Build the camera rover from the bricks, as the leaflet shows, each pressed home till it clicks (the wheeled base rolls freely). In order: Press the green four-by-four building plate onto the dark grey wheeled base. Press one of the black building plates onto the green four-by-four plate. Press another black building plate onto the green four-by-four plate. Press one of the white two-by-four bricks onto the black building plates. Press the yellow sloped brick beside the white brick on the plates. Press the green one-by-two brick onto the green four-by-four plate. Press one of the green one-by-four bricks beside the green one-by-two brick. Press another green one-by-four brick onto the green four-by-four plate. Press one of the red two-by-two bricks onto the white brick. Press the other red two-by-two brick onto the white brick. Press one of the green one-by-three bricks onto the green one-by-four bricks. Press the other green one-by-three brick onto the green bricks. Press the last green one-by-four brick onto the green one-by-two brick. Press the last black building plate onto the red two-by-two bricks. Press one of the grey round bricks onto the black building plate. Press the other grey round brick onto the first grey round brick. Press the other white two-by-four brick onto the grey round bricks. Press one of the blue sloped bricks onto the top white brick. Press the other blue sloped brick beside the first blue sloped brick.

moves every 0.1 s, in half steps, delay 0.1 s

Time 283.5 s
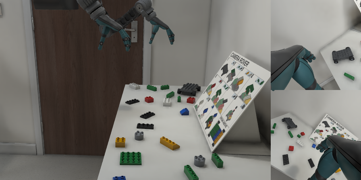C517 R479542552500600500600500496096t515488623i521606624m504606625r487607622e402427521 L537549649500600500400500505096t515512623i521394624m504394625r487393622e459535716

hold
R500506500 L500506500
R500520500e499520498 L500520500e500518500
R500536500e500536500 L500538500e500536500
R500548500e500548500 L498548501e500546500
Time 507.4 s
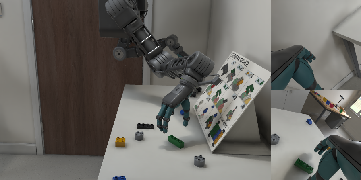C517 R534595469499600500415499448079t514500624i524593626m507594626r490540565e532564570 L583601690500600500402500518096t515512623i521394624m504394625r487393622e479576729

Re431532464
R498502501502502499500e432526461
Re437520462
hold
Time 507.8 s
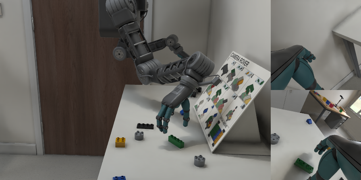C517 R534595470499600500415499448079t514500624i524593626m507594626r490540565e518571563 L583601690500600500402500518096t515512623i521394624m504394625r487393622e479576729

Re483502489
hold
hold
hold
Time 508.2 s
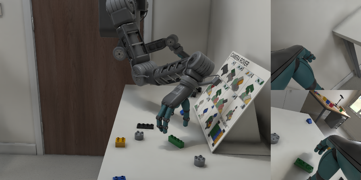C517 R535595470500600500415500448079t514500624i524593626m507594626r490540565e513572560 L583601690500600500402500518096t515512623i521394624m504394625r487393622e479576729

R504520488t500508500i500494500m500492500
R511538477t501511500i500490500m500489500
R508544482t500511500i500491500m500489500
R504536492t500510500i500490500m500488500
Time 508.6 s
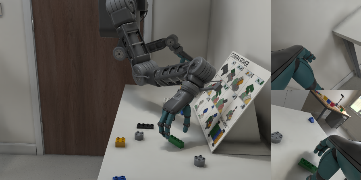C517 R536600467500600500415500448062t515508625i524586626m507585626r490540565e513572558 L583601690500600500402500518096t515512623i521394624m504394625r487393622e479576729

R500530500t500510500i500489500m500488500
R499520503t500510500i500489500m500494500
R500510500t500508500m500494500
Rt500503499i499496499m500496499
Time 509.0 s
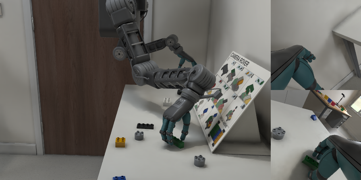C517 R536605466500600500415500448038t515520625i524573626m506574626r490540565e513572559 L583601690500600500402500518096t515512623i521394624m504394625r487393622e479576729

Rt501513497i499491498m500490497r500500498
Rt500504499i500497499m500497499r500500501
Rt500501501i500497501m500497501
Rt499499502i500498501m500498502
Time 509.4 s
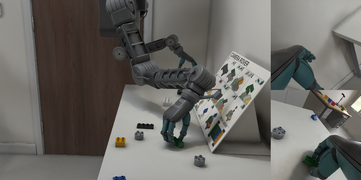C517 R536605466500600500415500448023t515529623i523566625m506566624r490540565e513572559 L583601690500600500402500518096t515512623i521394624m504394625r487393622e479576729

Rt500501501i500496500m500496501
Rt500505500i500494500m500495500
Rt500506500i500495500m500494500
Ri500495500m500494500
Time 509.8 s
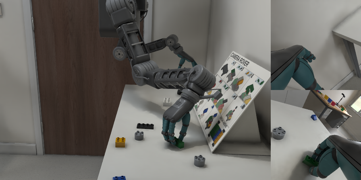C517 R536605466500600500415500448018t515530624i523562626m506562626r490540566e513572559 L583601690500600500402500518096t515512623i521394624m504394625r487393622e479576729

Rt500505500i500494500m500494500
Rt500502499i500499499m500498499
Rt500506498i500498499m500498498r500500498
Rr500500497
